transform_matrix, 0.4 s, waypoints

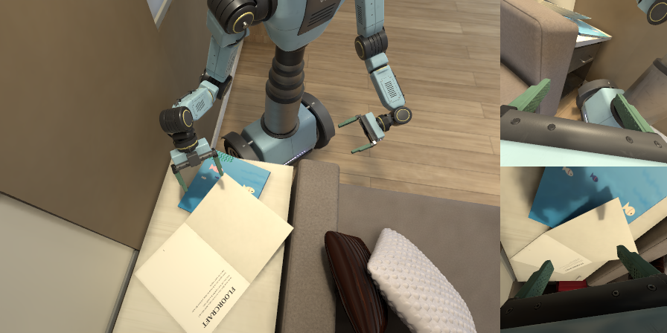R 212 -510 723, 54 -9 -84, 17 99 1, 110. L 325 68 576, -30 -91 -29, -95 28 11, 110. Camera 585 -574 1505, -37 24 -90, 58 82 -2
right matrix: -0.826 0.172 0.537 0.212 0.147 0.985 -0.089 -0.510 -0.544 0.006 -0.839 0.723; gripper: 0.110
left matrix: 0.023 -0.953 -0.301 0.325 -0.310 0.279 -0.909 0.068 0.951 0.114 -0.289 0.576; gripper: 0.110

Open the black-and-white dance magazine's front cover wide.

done
